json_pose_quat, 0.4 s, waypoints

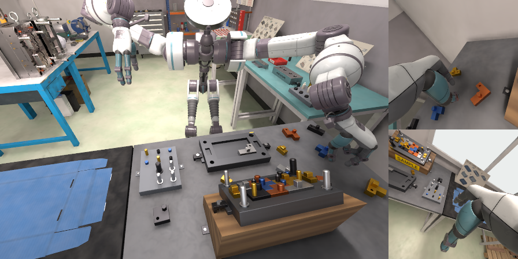R 551 -338 284, 0 0 -100, 100 0 0, 119, tips 21 -14 152, 30 130 154, 6 130 155. L 878 434 105, 1 4 -100, -39 -92 -4, 12, tips 22 -35 153, 23 -81 155, 9 -54 93. Base. Camera 1270 -65 573, -77 -1 -64, 0 100 -1
{"right": {"position": [0.551, -0.338, 0.284], "rotation": [0.000, -0.707, -0.707, -0.001], "gripper": 0.119, "thumb": [0.021, -0.014, 0.152], "index": [0.030, 0.130, 0.154], "middle": [0.006, 0.130, 0.155]}, "left": {"position": [0.878, 0.434, 0.105], "rotation": [0.020, -0.979, 0.201, 0.001], "gripper": 0.012, "thumb": [0.022, -0.035, 0.153], "index": [0.023, -0.081, 0.155], "middle": [0.009, -0.054, 0.093]}, "base": [0.000, 0.000, 0.000]}

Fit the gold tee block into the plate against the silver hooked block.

{"right": {"rotation": [0.000, -0.707, -0.707, 0.000]}, "left": {"position": [0.919, 0.546, 0.073], "rotation": [0.023, -0.941, 0.339, -0.007], "gripper": 0.011, "thumb": [0.021, -0.035, 0.153], "middle": [0.009, -0.053, 0.093]}}
